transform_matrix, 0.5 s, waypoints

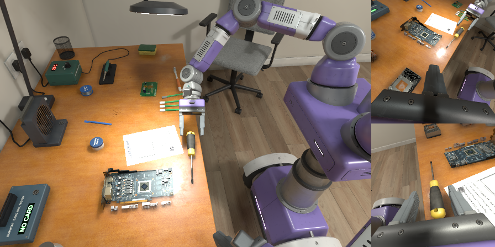R 524 -76 56, 8 85 -52, 100 -9 0, 64. L 516 346 202, 33 -69 -64, -91 -42 0, 0. Camera 605 496 720, -7 -68 -73, -100 10 0
right matrix: 0.045 0.996 0.082 0.524 0.523 -0.094 0.847 -0.076 0.851 0.005 -0.524 0.056; gripper: 0.064
left matrix: 0.273 -0.906 0.325 0.516 -0.583 -0.424 -0.693 0.346 0.765 -0.001 -0.644 0.202; gripper: 0.000

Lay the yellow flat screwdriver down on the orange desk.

right matrix: 0.053 0.996 0.074 0.497 0.600 -0.091 0.795 -0.112 0.799 0.002 -0.602 0.126
left matrix: 0.273 -0.905 0.325 0.516 -0.583 -0.424 -0.692 0.346 0.765 -0.001 -0.644 0.202; gripper: 0.001
